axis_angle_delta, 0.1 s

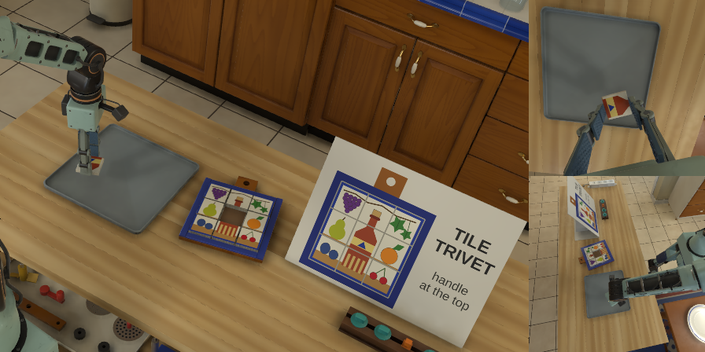R 538 239 77, 0 -1 -100, -89 -46 1, 51. Base. Camera -316 -600 1223, 65 30 -70, 54 -83 14

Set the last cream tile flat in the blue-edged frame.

position: 1.5 -4.0 0.1; rotation: 0.02 0.02 1.00 20.0; gripper: 4.7
base: 0.0 0.0 0.0
